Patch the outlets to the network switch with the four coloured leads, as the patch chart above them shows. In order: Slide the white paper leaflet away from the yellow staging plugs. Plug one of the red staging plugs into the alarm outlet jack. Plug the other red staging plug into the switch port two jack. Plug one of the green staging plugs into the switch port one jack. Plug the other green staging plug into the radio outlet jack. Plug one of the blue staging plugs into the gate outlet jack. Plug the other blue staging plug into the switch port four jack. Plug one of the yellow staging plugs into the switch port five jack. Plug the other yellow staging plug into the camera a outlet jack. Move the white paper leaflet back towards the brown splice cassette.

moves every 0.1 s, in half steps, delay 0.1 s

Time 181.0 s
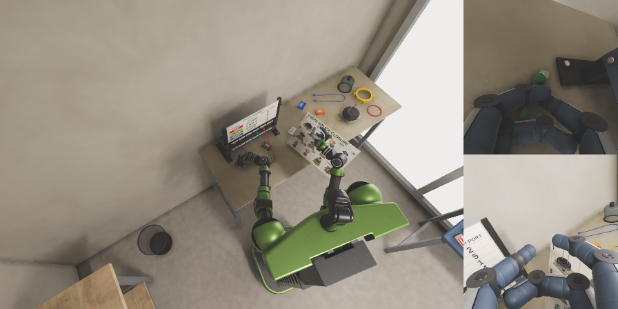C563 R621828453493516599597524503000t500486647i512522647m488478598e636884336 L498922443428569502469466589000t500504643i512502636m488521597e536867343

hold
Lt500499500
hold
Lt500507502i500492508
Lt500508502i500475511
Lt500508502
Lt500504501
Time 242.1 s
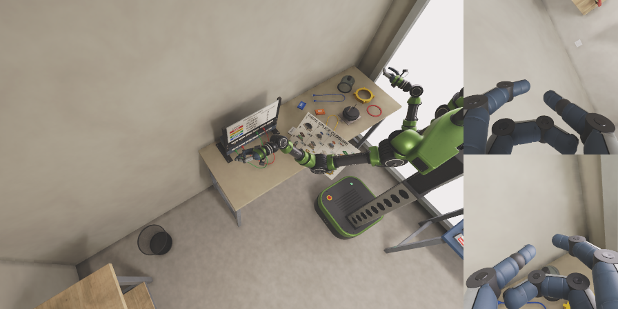C563 R757829571475516596595524520000t500486647i512522647m488478598e792884456 L501796394404526491494448415000t500512645i512479647m488522597e622845402

B505492503
B506493502
B514486506
B525476510
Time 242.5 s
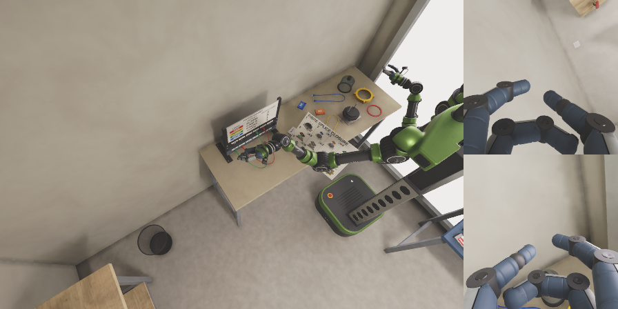C563 R757828574474515595595524522000t500486647i512522647m488478598e794884462 L503797394404527490495448415000t500512645i512479647m488522597e625845406

B534467513
B540461515
B544457517
B544457517
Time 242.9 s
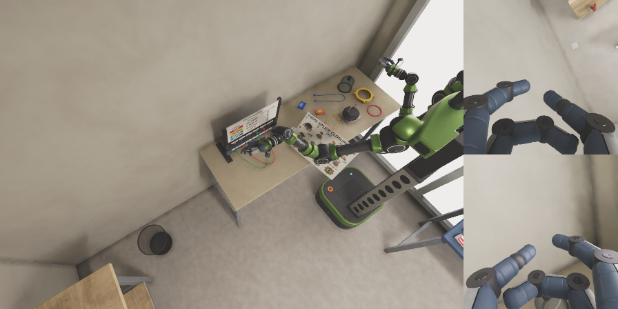C563 R755828592471515594594524525000t500486647i512522647m488478598e796884482 L508796404405526487498448415000t500512645i512479647m488522597e629845420

B542459517
B537464515
B531470513
B523477509
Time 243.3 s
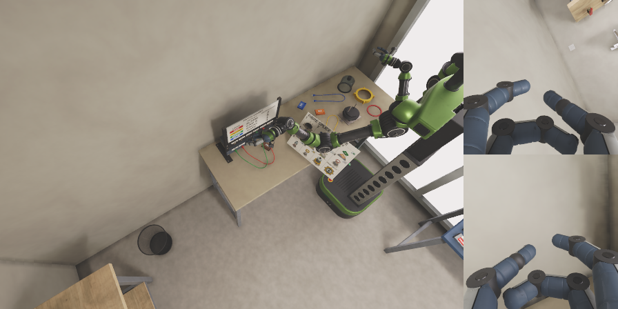C563 R751829620466516593592524530000t500486647i512522647m488478598e798884509 L515797418405527481502448415000t500512645i512479647m488522597e634845438

B514486505
hold
hold
hold
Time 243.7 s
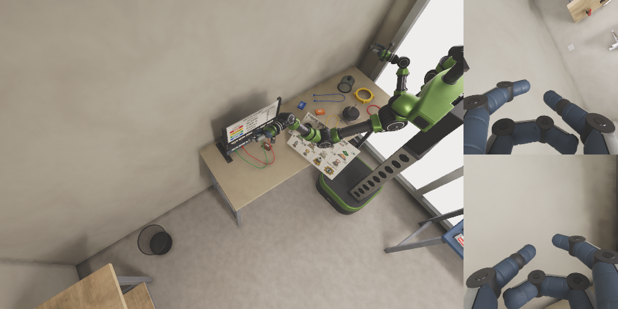C563 R750829627464516592592525531000t500486647i512522647m488478598e798884519 L517796422406526480504448415000t500512645i512479647m488522597e636845445

hold
hold
hold
hold
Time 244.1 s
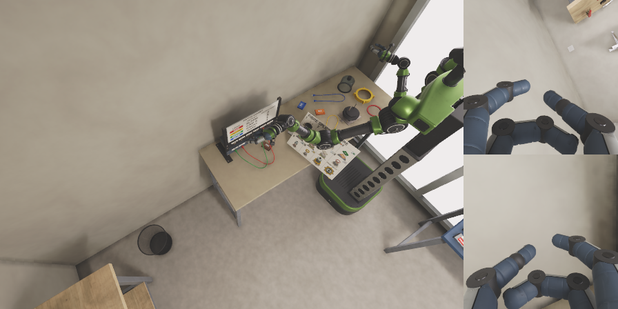C563 R749828625464515592592524531000t500486647i512522647m488478598e798884519 L516797421406527480503448415000t500512645i512479647m488522597e635845445

hold
hold
hold
hold
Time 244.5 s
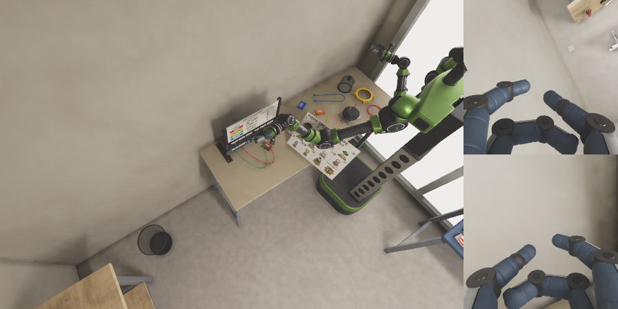C563 R749828626464515592592524531000t500486647i512522647m488478598e798884519 L516797421406527480503448415000t500512645i512479647m488522597e636845445

hold
R497508496498498499500
R487516489496494498500
R470530479494488495500
